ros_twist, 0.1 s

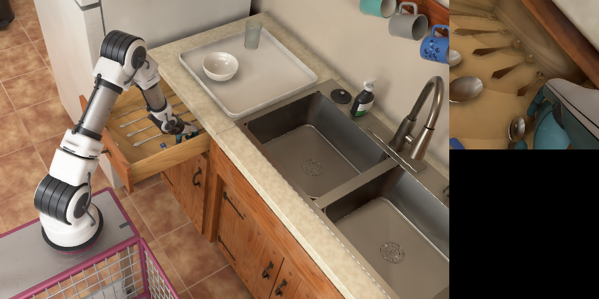R 494 -624 733, -13 1 -99, 27 -96 -4, 26, tips 16 19 106, 16 75 107, 6 44 74, -10 40 66. Camera -524 -4 2121, 50 -40 -76, -55 -83 7

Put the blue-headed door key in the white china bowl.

twist: {linear: {x: 0.051, y: 0.105, z: 0.017}, angular: {x: -0.02, y: -0.11, z: -0.45}}
gripper: {position: 0.021}
thumb: {thumb_x: 0.009, thumb_y: 0.025, thumb_z: 0.003}
index: {index_x: 0.003, index_y: -0.016, index_z: 0.000}
middle: {middle_x: 0.000, middle_y: 0.000, middle_z: 0.000}
ring: {ring_x: 0.000, ring_y: 0.000, ring_z: 0.000}
